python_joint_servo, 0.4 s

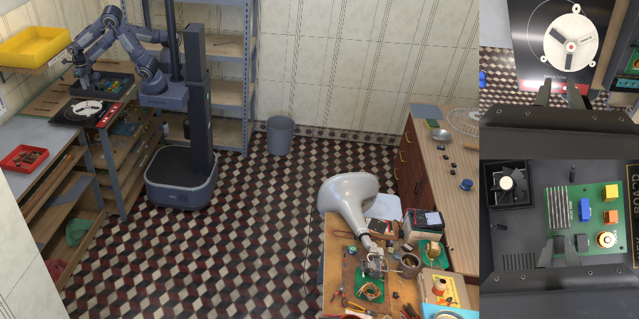R joints -50 82 -36 63 -1 65 125, 513 24 50, 1 -42 -91, -100 -1 0, 17. L joints -5 18 -14 108 -19 54 3, 412 292 203, -2 0 -100, 1 -100 0, 27. Torso joints 559. Base. Camera -831 2178 1316, 14 -77 -62, -98 -19 1
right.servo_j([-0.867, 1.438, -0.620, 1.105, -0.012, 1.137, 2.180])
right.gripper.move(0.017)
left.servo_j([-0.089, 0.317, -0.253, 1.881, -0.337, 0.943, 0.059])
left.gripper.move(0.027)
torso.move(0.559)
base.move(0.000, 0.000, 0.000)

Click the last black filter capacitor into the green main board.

right.servo_j([-0.855, 1.459, -0.616, 1.100, -0.009, 1.118, 2.179])
right.gripper.move(0.000)
left.servo_j([-0.088, 0.321, -0.253, 1.877, -0.335, 0.945, 0.057])
